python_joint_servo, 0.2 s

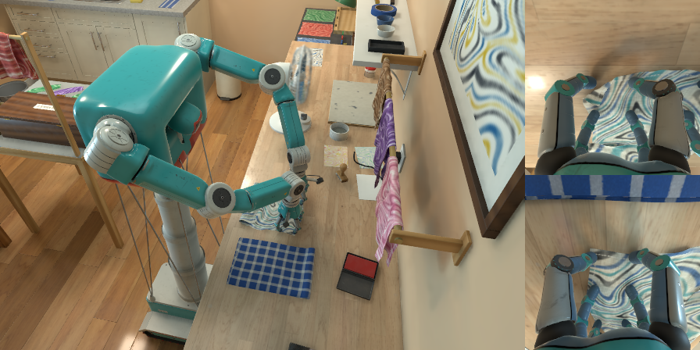R joints 54 2 -59 47 49 -77 -85, 477 -29 923, 0 1 -100, -71 70 0, 59, tips 0 -36 124, 37 0 123, 0 36 123, -37 0 123. L joints 79 18 -117 63 -77 45 14, 478 114 925, 0 0 -100, 72 -69 0, 60, tips 0 37 123, 37 0 123, 0 -36 123, -37 0 123. Torso joints 680. Base. Camera 582 -909 2011, -16 71 -69, 98 22 -1
right.servo_j([0.939, 0.043, -1.036, 0.823, 0.860, -1.341, -1.483])
right.gripper.move(0.059)
right.move_thumb(0.000, -0.036, 0.124)
right.move_index(0.037, 0.000, 0.123)
right.move_middle(0.000, 0.036, 0.123)
right.move_ring(-0.037, 0.000, 0.123)
left.servo_j([1.377, 0.309, -2.050, 1.099, -1.346, 0.790, 0.248])
left.gripper.move(0.060)
left.move_thumb(0.000, 0.037, 0.123)
left.move_index(0.037, 0.000, 0.123)
left.move_middle(0.000, -0.036, 0.123)
left.move_ring(-0.037, 0.000, 0.123)
torso.move(0.680)
base.move(0.000, 0.000, 0.000)

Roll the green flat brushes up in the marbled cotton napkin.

right.servo_j([0.936, 0.041, -1.036, 0.815, 0.859, -1.334, -1.486])
right.gripper.move(0.060)
right.move_index(0.036, 0.000, 0.123)
right.move_middle(0.000, 0.037, 0.123)
right.move_ring(-0.037, 0.000, 0.124)
left.servo_j([1.373, 0.306, -2.050, 1.092, -1.346, 0.790, 0.244])
left.move_thumb(0.000, 0.036, 0.123)
left.move_middle(0.000, -0.037, 0.123)
